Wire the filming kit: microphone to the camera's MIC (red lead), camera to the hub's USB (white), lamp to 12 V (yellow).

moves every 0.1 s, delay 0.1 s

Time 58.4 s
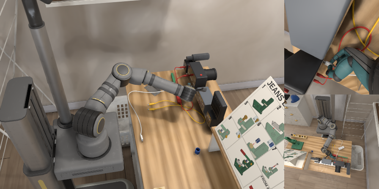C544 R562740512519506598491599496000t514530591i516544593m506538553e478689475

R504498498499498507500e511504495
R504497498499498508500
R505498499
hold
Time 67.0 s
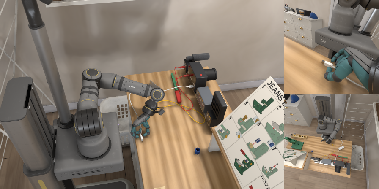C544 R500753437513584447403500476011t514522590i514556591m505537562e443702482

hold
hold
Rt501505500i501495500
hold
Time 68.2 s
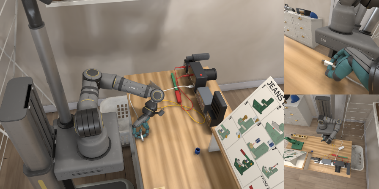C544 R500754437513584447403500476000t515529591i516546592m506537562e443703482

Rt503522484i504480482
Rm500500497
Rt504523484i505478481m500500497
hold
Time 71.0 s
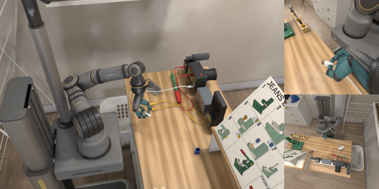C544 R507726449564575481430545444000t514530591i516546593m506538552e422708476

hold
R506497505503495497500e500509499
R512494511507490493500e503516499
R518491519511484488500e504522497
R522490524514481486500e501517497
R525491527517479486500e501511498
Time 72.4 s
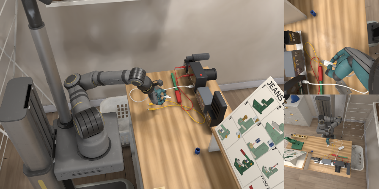C544 R530722476571537559488590458000t515530591i516545593m506538552e425706478

R526522524523478497500e542485511
R530528523523479499500e554491510
R535533522522480500500e566498506
R544532519518484501500e571501501
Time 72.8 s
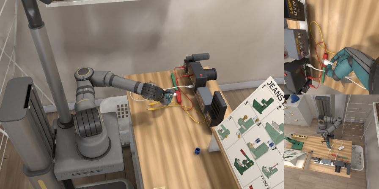C544 R538729487553515583500598483000t517530591i516545592m506538552e439700482

R549527514512489501500e567495495
R545519509e553493492
R536512506503498500500e538497492
R521505503
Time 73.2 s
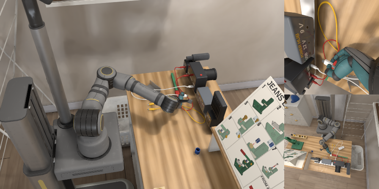C544 R554738493539500592500600499000t517530591i516545592m506538552e462698482

hold
hold
hold
hold
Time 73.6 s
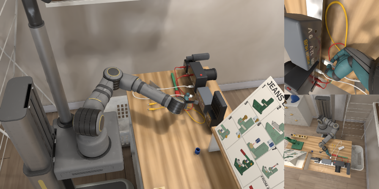C544 R559739494539499592500600500000t517530591i516545592m506538552e467699480

hold
R504499500499500500500
R507498500498500499500
R510498501498500498500
R510498501498500498500
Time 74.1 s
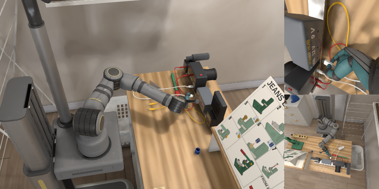C544 R561739494539501592501600499000t517530591i516545593m506538552e467699480

R508499500
R506499500
Rt501523483i506478480
hold
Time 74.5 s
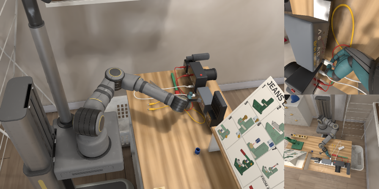C544 R563739495539501592502600497000t517530591i516545593m506538552e469699480

hold
R501500499
R502500499
R503500499
R504500499
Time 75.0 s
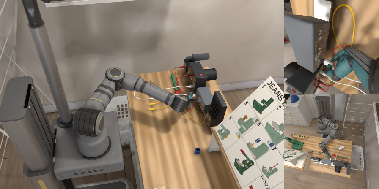C544 R564739495539501592502600497000t517530591i516545593m506538552e470699480

hold
R503500499
R503500499500499503500
R504499499499498507500e510499496
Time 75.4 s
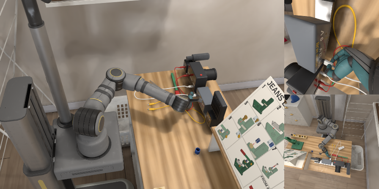C544 R564739495539501592502600497000t517530591i516545593m506538552e470699479

R505499499498499511500e512498495
R505499499498499512500e514498494
R505499499499500508500
R504499499
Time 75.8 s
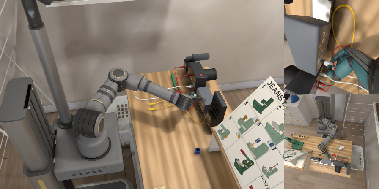C544 R565739495537508593490599495000t515530591i515546593m506538552e474698478

hold
hold
R504499499499500505500
R505499499499500509500
R507498500499500509500
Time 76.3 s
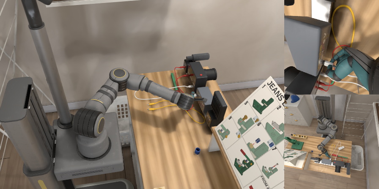C544 R565739495537509593487599495000t514530591i515546593m506538552e475698477

R507499500i506477478
hold
R505500500
hold
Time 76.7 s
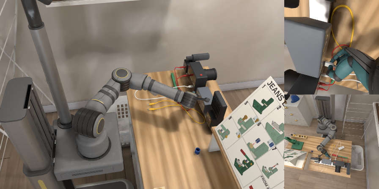C544 R566739495536513593480598494000t512530591i516546593m506538552e478696476

hold
R506500500
R508500500
R509500500
R510499501
hold
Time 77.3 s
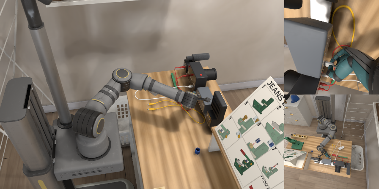C544 R567739495536513593480598494000t512530591i516546593m506538552e479696475

hold
hold
R502500499
R499500499t505517489i504481484
Rt502506497i501493496
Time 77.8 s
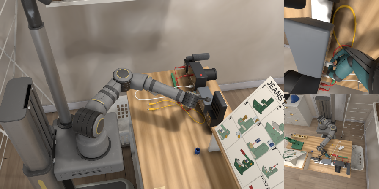C544 R567739495536513593480598494000t512531590i516546593m506538552e479696475

Rt500499500i500501500
R499499499t500499500i500502500
Rt500498500i500502500e499504501
Rt500497500i500502500
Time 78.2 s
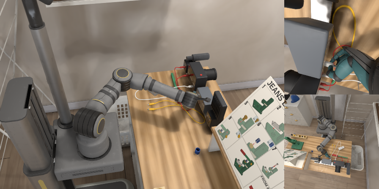C544 R567739495536513592480598494001t512529591i515547593m506538552e478696476

Rt500495500i499507499m500500502
Rt501492501i499510499m500499505
Rt502496500i499507499
Rm500500505
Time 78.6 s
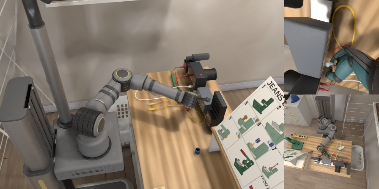C544 R567739495536513592480598494009t512524591i515554593m506538554e478697476

R499500499501500498500i500500499m500500505
R493501498503501489500m500500504
R487501497506503479500m500499503
R487501496505503481500e474506511
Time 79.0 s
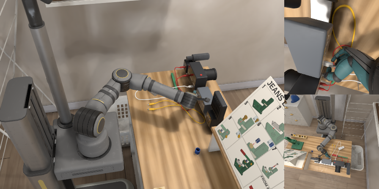C544 R566739495536511593483598495012t514523590i514557592m506537561e477697477

Rt501502500i500497500
Rt501505500i501495500
hold
Ri500495500
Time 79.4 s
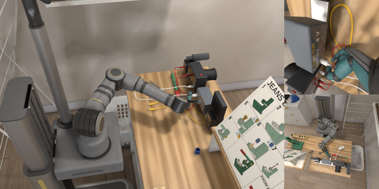C544 R563739494539500592500600500008t514524591i515554592m506536562e470699479

Ri500495500
Rt500501500i501495500
Rt500502500i501495500
Rt500503500i501495500
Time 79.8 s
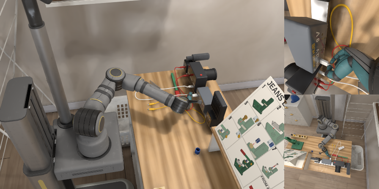C544 R563739494539500592500600500002t515528591i515548592m506536562e470699479

Rt500504500i500495500
Rt500504500
Rt500502500i500500499
Rt501509495i502491494m500500499
Rt502518488i504483486m500500498
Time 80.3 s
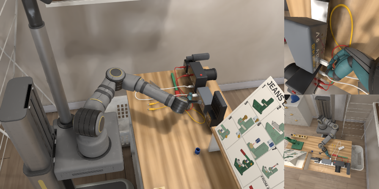C544 R563739494539500592500600500000t515530591i516544593m506536562e470699479

Rt504524482i506478480m500500497
hold
Rt503522484i505479482m500500497
Rt503519487i505482485
Rt502515490i503485489m500500497
Rt502512492i503487491
Rm500500497
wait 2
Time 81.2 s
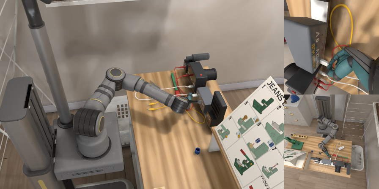C544 R563739494539500592500600500000t515531591i516544592m506536555e470699479

R500499499m500501498
hold
R500498500
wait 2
R500499499
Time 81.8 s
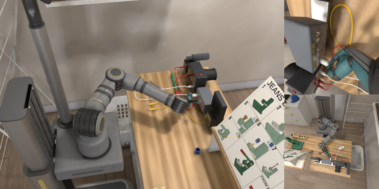C544 R563739494540500592500600500000t515531591i516544592m506537553e470698479

hold
R501500499500500499500t502516490i504484488
R503501499t502518488i504482486
R504501499t503520486i505481484
R506500500t502518488i504482486m500501500
R506500500t503520486i505480484
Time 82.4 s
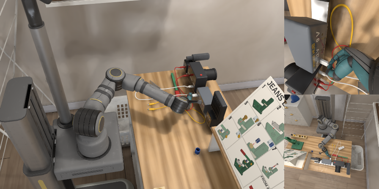C544 R563739494539500592500600500000t515531591i516544592m506537553e470699479

Rt504522484i506479482
Rt505524482i506477479
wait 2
R506499500
R508499501
R509499501
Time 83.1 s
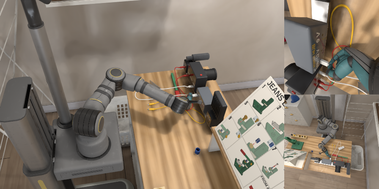C544 R563740494539500592500600500000t514531591i516544593m506538553e471699479

R509499501
R509499501
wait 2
R504499500
R500499499t505523482i506477479
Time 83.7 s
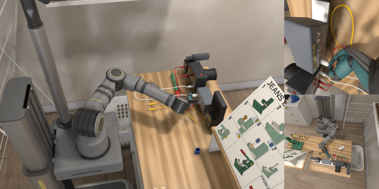C544 R564740494539500592500600500000t513532591i516545593m506538553e471699479

Rt504517488i504484486m500499502
R500499500t502504497i501499495m500498506
Rt501492500i499510498m499500506
R500499499t501489501i499512499m499500507
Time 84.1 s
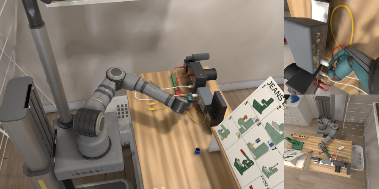C544 R564739494540500592501600500000t513532590i516545592m506537555e470698479

Rt500489501i498511501m500500502
Rt500495500i499505501m500500502
Rt500499499i500501500m500500502
R500500498e500503500
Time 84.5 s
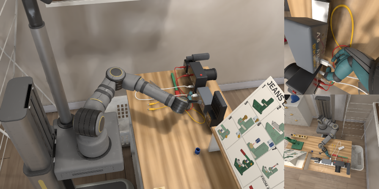C544 R563739494540500592501600500013t514521591i514557591m505537560e470698479

R496499491t500501500i500499500e500503500
R490496482e497502501
R479487475e490493503
R469478473e484476503
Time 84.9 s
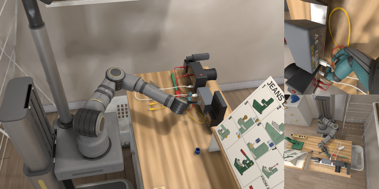C544 R562739492540500592501600500012t514522590i514557591m505537562e470699479

R464472477
R466471481
R477481488
R489490494
